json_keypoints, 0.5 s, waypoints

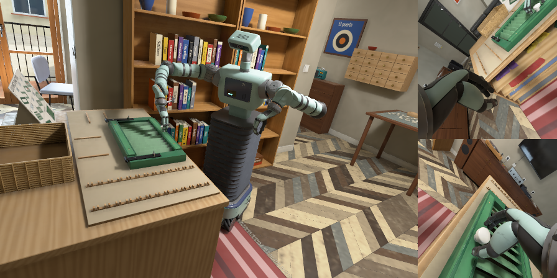R 618 -167 85, 1 -1 -100, 64 77 0, 52, tips 12 7 104, 20 72 106, 5 72 105. L 538 325 191, 0 0 -100, -91 42 0, 12, tips 12 -27 104, 20 -51 105, 6 -52 105. Base. Camera 1608 612 600, -82 -41 -40, -50 86 13
{"right": {"points": [617.2, -165.9, 204.6, 595.0, -194.4, 84.7, 641.0, -139.6, 84.5], "thumb": [12.4, 7.4, 104.4], "index": [19.7, 71.5, 105.5], "middle": [5.3, 71.5, 105.3]}, "left": {"points": [537.9, 324.8, 311.4, 523.8, 331.7, 191.4, 552.9, 318.3, 191.4], "thumb": [12.5, -27.0, 104.2], "index": [19.7, -51.4, 104.9], "middle": [5.6, -51.8, 105.1]}, "base": [0.0, 0.0, 0.000]}

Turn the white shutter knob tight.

{"right": {"points": [620.2, -163.1, 204.8, 597.6, -190.3, 84.6, 643.9, -135.1, 85.0], "thumb": [12.4, 7.2, 104.4], "index": [19.8, 71.4, 105.4], "middle": [5.3, 71.3, 105.2]}, "left": {"points": [539.2, 324.9, 310.6, 524.5, 332.3, 190.7, 553.0, 319.2, 190.5], "thumb": [12.6, -27.3, 104.2], "index": [19.8, -51.5, 104.9], "middle": [5.3, -52.8, 105.3]}, "base": [-0.3, 0.3, 0.000]}
